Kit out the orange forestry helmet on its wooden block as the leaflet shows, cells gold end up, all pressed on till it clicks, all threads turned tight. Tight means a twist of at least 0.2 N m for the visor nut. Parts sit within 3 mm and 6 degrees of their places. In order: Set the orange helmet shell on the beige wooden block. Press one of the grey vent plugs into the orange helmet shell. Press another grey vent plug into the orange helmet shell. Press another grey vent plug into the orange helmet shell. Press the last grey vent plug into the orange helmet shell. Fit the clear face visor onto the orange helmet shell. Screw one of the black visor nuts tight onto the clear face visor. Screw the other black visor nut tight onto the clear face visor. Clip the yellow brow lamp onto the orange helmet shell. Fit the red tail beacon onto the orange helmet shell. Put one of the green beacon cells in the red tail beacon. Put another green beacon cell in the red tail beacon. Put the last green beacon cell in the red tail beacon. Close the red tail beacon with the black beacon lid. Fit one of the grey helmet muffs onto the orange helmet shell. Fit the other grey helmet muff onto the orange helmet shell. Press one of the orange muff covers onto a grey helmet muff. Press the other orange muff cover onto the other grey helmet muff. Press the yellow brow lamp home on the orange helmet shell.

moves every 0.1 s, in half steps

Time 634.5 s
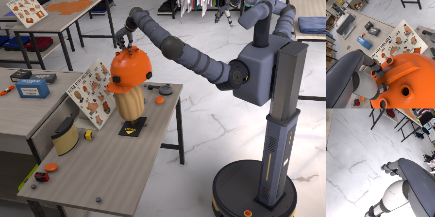C536 R581695740500600500430500571096t515488623i521606624m504606625r487607622l472604602e673677715 L437673627496600499585503448016t515470625i519440625m508440624r490457556l478458551e497640545

L469530462499458504500
L473534466498468503500
L482536475499478502500t505456476i501523490m497520489
L490522487
L498506496
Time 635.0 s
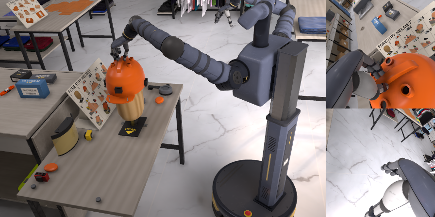C536 R581695740500600500430500571096t515488623i521606624m504606625r487607622l472604602e673677715 L429683619495600497597504475015t515470624i519439626m502440624r490457556l478458551e497640544

Lt505455476m504516492
hold
L503500500500498500500
L500520503501488496500t503456476i499523490m498520489
L499544504502482494500
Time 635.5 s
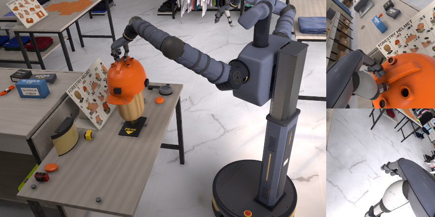C536 R582694740500600500430500571096t515488623i521606624m504606625r487607622l472604602e673677715 L430685619496600497598503479016t514470624i520440626m509439625r490457556l478458551e497640545

L499572504501486496500m496522488
L500588503501494498500
L501584498
L501570496i503524489m500520490
L501552498
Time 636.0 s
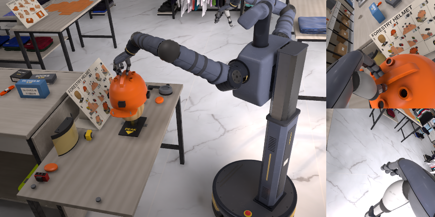C536 R581695740500600500430500571096t515488623i521606624m504606625r487607622l472604602e673677715 L429706620498600498599502485016t511470624i517440625m504439624r490457556l478458551e493644546

L503540500t506465485i503523489m501514493
L503520500t501487497i500507498m501505498
Lt500501500i498499500m501499500
Lt500501499i499497500m500498500
Lt500502499i498496500m500497500
